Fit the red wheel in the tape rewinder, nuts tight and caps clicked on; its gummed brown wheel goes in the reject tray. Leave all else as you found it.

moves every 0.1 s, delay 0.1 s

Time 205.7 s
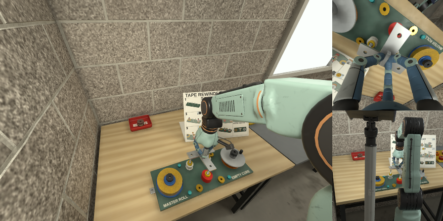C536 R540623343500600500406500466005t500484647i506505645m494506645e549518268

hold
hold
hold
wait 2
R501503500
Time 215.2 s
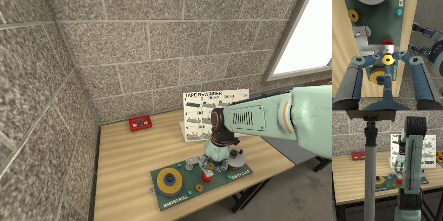C536 R546625330500600500483500402023t500481646i517510646m483510646e551515258

hold
hold
hold
hold
hold
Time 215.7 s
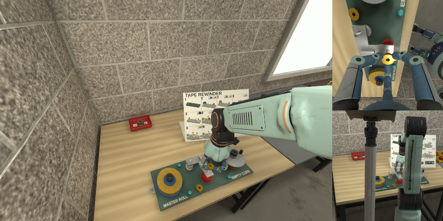C536 R546626330500600500484500401023t500481646i518510646m483510646e551515258

hold
R499503500
R499506500
R499507500
R500508499
R500508499
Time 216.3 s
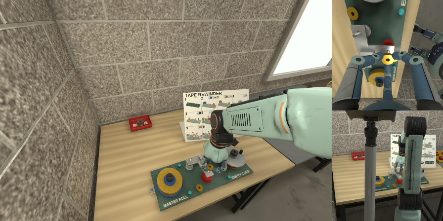C536 R546628330500600500484500401023t500481646i517510646m483510646e551515260

R500506500
hold
hold
R500500500
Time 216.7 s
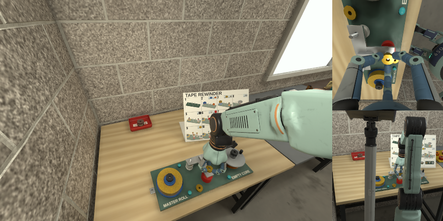C536 R546630330500600500484500401023t500481646i518510646m483510646e551516261

hold
R500501500
R500504500
R500507500
R500508500
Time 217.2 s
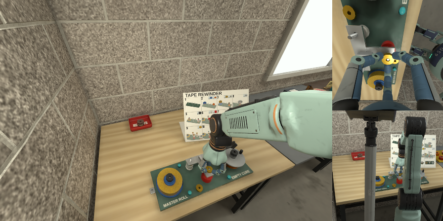C536 R546632330500600500484500401023t500481646i518510646m483510646e550516262

R500507500
R500505500500506500500
R500502500500514500500
R500501500500525500500t500511495i485490492m514491492
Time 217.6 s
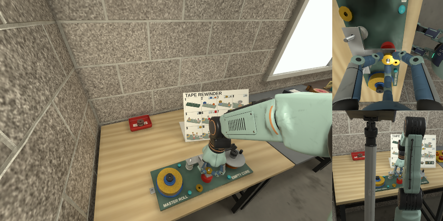C535 R546634330500600500478500403023t500481646i518510646m483511646e550517263

R500502500500534500500t500513494i483489491m515490491
R500502501500543500500t500514494i481488490m517489490
R500501501500550499500i481489490
R500501501500553499500m516489491
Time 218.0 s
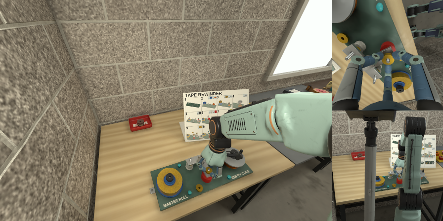C535 R546634330500600500429500429023t500481646i518509646m484511645e550517263

R500501501500553500500
R500501501500553500500
R500501501500553500500
R500501501500553500500
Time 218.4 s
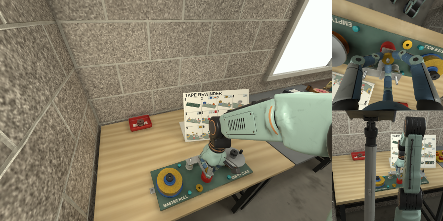C535 R546634330500600500400500501023t500481646i519509646m484510645e550517263

R501501501500554500500t500515493i480491490m515489491
R501501501500554500500
R500501501500553499500
R500501501500553499500
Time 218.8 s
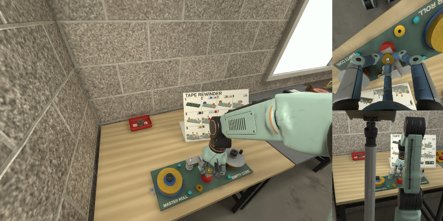C535 R547634330500600500432500573023t500481646i518509646m484510645e550517264

R500501501501553500500
R501501501501553500500
R501501501500554500500
R500501501500554499500
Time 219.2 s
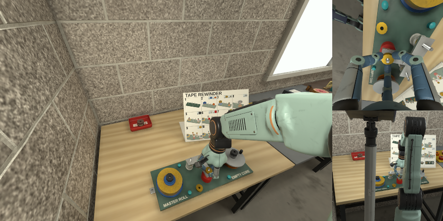C535 R547634330500600500504500600023t500480646i518509646m484510645e551517263

R500501501500554499500
R500501501501553500500
R501501501501553500500
R501501501500553499500
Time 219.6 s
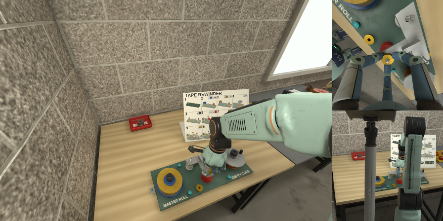C535 R546634330500600500575500566023t500480646i517509646m483509645e550516263

R500501501500553499500
R500501501500554500500
R501501501500553500500
R500501501500553499500
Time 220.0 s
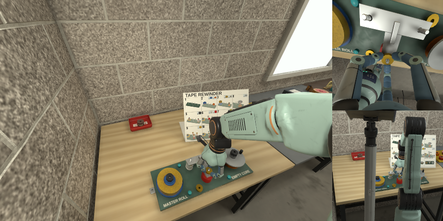C535 R546634330500600500598500482023t500480646i517510646m482509646e550517263

R500501501500553499500
R500501501500553500500
R500501500500552500500
R500501500500545499500
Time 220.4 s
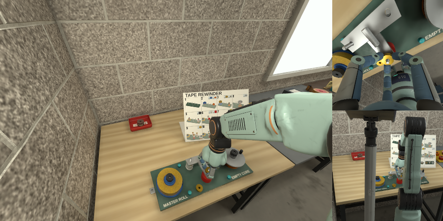C535 R546634330499600500556500417023t500481646i516510646m482509646e550517263

R500501501500534499500
R500500501500520500500
hold
hold
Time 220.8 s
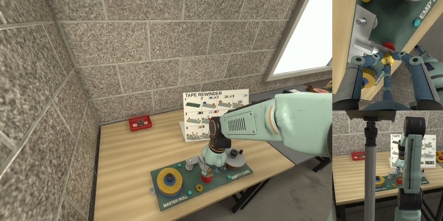C535 R546634330500600500527500404023t500481646i517510646m482510646e550517263

R500501500500498500500t500511495i487491493m514492493
R500501500500494500500t500504498i495497498m505497498
R500501501500483500500t500499500i501500500m499501500
R500501501500471500500t500497500i503501500m498502500
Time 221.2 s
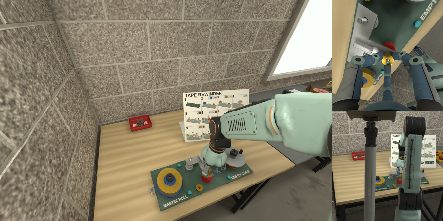C535 R546634330500600500534500406024t500480646i517511646m481510646e550517263

R500501500500459500500t500496500i504501500m498502500
R500500500500450500500
R500500500500447500500m499501500
R500500500500447501500t500499500m500501500
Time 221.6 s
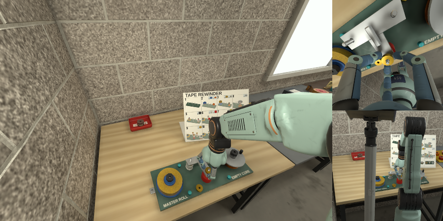C536 R546634330500600500585500447031t500477646i520513646m479512646e550517263

R500500500500447501500t500499500i501500500
R500500500500446500500i501500500m500501500
R500500500500446500500t500499500
R500500500500446500500i501500500
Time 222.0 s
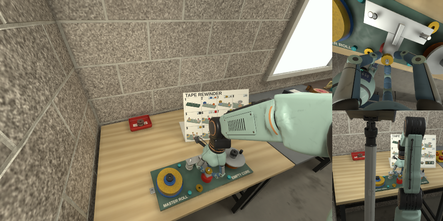C536 R546634330500600500597500525033t500476646i521513646m479512646e550517263

R501500500500446500500
R500500500499446500500
R500500500499447501500
R500500500500446501500
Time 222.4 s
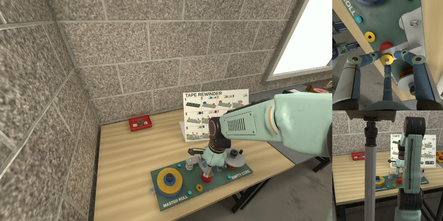C535 R546634330500600500548500588034t500475646i522513646m479513646e550517263

R500500500500446500500
R500500500500447500500
R500500500500446500500
R500499500500446500500
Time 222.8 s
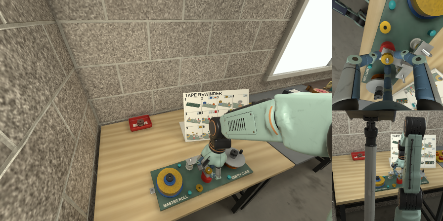C536 R546634330500600500469500595034t500475646i522513646m479513646e550517263

R500500500500446500500
R500500500499447500500
R500500500499446500500
R500500500500446501500
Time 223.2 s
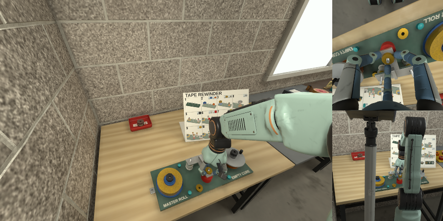C536 R546634330500600500405500532034t500475646i522513646m479513646e550517263

R500500500500446501500
R500500500500446500500
R500500500500447500500
R500500500500446500500
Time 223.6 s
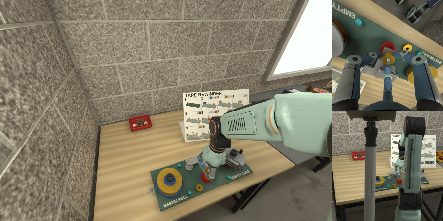C536 R546634330500600500412500453034t500475646i522513646m479513646e550517263

R500500500500446500500
R500500500500448500500
R500500500500455501500
R500500500500466501500
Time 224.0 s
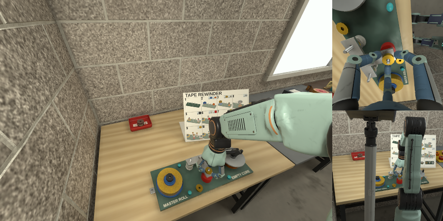C536 R546634330500600500469500405034t500475646i522513646m479513646e550517263

R500500500500481500500
hold
hold
Rt500504500i496498500m503498500
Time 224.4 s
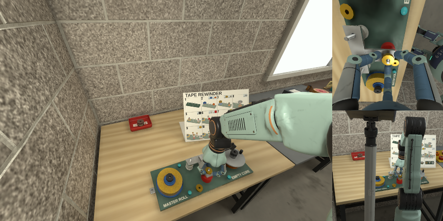C536 R546634330500600500486500401034t500475646i522513646m479513646e550517263

R500500500500502500500
R500500500500505500500i496498500m503498500
R500500500500510500500t500504500i496498500m504498500
R500500500500520500500i501500500m499500500
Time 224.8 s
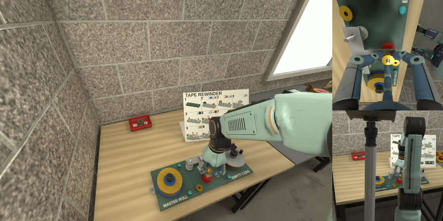C536 R546634330500600500480500402027t500479646i519511647m481512647e550517263

R500500500500530500500t500501501i500501500
R500500500500540500500t500504498i492496496m507495496
R500500500500549499500t500510495i483492492m515491493
R500500500500553499500t500514493i478489489m520488490
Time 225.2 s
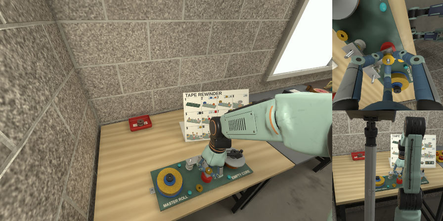C536 R546634330500600500427500431025t500481646i519509646m482511646e550517263

R500500500500553500500m518489490
R500499500500553500500i479491489m517489491
R500499500500554500500
R500500501500553499500
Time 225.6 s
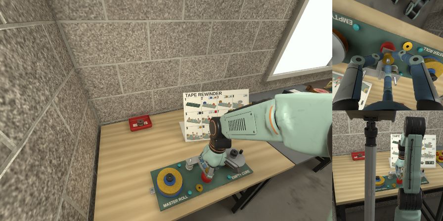C536 R546634330500600500400500495023t500481646i519509646m483510646e550517263

R500500501500554499500
R499499501500553500500
R500499501501553500500i478493489m516490491
R500500501501553500500
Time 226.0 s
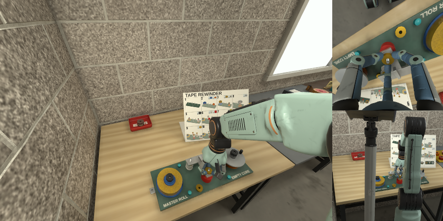C536 R546634330500600500435500576023t500481646i519508646m484510646e550517263

R500500501500554500500
R500499501500554500500
R500499501500554499500
R500500501500553499500
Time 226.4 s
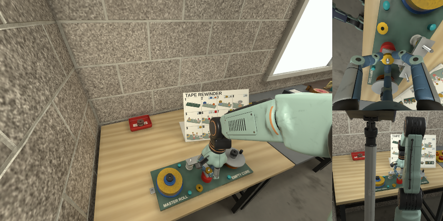C535 R546634330500600500511500599023t500481646i519508646m483510646e550517263

R500500502500554500500
R500499502501554500500
R501499501501553499500
R501500501500553500500t500515493i480494490
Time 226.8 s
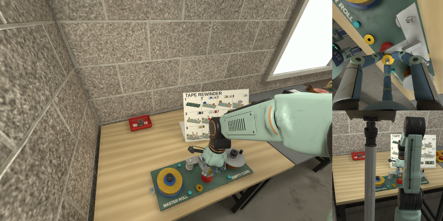C535 R546634330500600500574500568023t500480646i518508646m482509646e550517263

R501500501500553500500
R501499501500554499500
R501499501500554499500
R501500501501554500500
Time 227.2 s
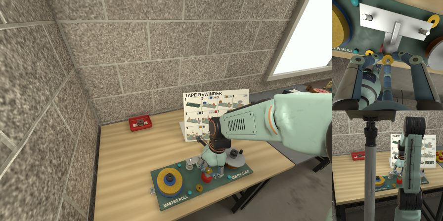C536 R546634330500600500600500493023t500481646i517509646m482509646e550517264

R501500500501553500500
R501499500500553499500
R501500500500552499500
R500500500500545500500
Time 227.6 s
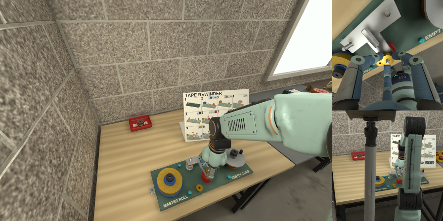C536 R546634330500600500563500423023t500481646i517510646m482510646e550517263

R500499500500534500500
R500500500500519500500
hold
R500499500500501500500
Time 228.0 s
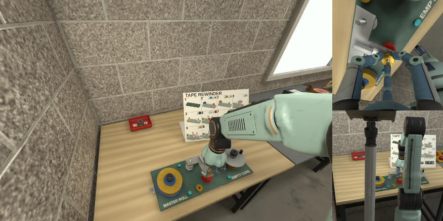C536 R546634330500600500527500404023t500481646i517510646m482510646e550517263

hold
hold
R500500500500497500500t500510495i485493493m514493493
R500500500500493500500t500503498i495498498m505497498
R500499500500484500500t500499500i501500500m499501500
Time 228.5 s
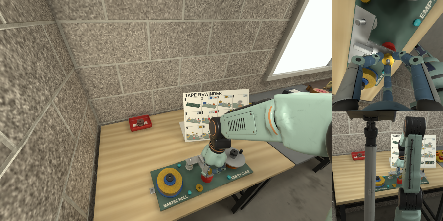C536 R546634330500600500528500404023t500481646i517510646m482510646e550517264

R500499500500472500500t500497500i503501500m498502500
R500500500500459500500t500497500i503501500m498502500
R500500500500451500500
R500500500500447500500i501501500
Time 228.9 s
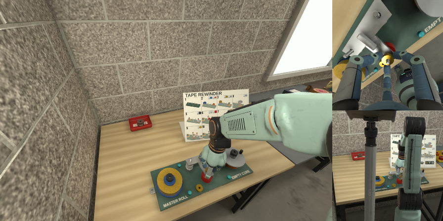C536 R546634330500600500571500430030t500478646i520511646m479511646e550517263

R500500500500446501500t500498500i501501500
R500500500500446501500m500501500
R500500500500446500500t500498501
R500500500500446500500
